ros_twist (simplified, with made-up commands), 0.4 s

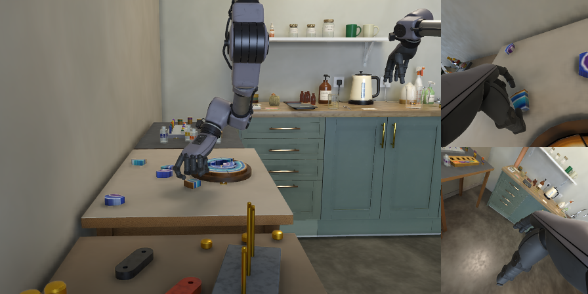R 344 -357 303, 0 0 -100, 100 0 0, 96, tips 15 -12 123, 26 105 124, 5 106 125, -16 106 122, -40 102 103. L 33 371 26, 0 0 -100, 71 -70 0, 29, tips 16 -16 109, 24 -78 110, 5 -43 74, -11 -40 66, -27 -37 59. Base. Camera -1198 334 375, 98 -4 -20, -4 -100 0

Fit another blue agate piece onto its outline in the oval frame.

right_twist: {linear: {x: 0.000, y: 0.000, z: 0.000}, angular: {x: 0.00, y: 0.00, z: 0.00}}
right_gripper: {position: 0.096}
right_thumb: {thumb_x: 0.000, thumb_y: 0.000, thumb_z: 0.000}
right_index: {index_x: 0.000, index_y: 0.000, index_z: 0.000}
right_middle: {middle_x: 0.000, middle_y: 0.000, middle_z: 0.000}
right_ring: {ring_x: 0.000, ring_y: 0.000, ring_z: 0.000}
right_little: {little_x: 0.000, little_y: 0.000, little_z: 0.000}
left_twist: {linear: {x: -0.001, y: 0.001, z: -0.045}, angular: {x: 0.00, y: 0.00, z: 0.00}}
left_gripper: {position: 0.025}
left_thumb: {thumb_x: 0.000, thumb_y: -0.010, thumb_z: -0.001}
left_index: {index_x: 0.000, index_y: 0.013, index_z: 0.000}
left_middle: {middle_x: 0.000, middle_y: 0.000, middle_z: 0.000}
left_ring: {ring_x: 0.000, ring_y: 0.000, ring_z: 0.000}
left_little: {little_x: 0.000, little_y: 0.000, little_z: 0.000}
cmd_vel: {linear: {x: 0.000, y: 0.000}, angular: {z: 0.000}}
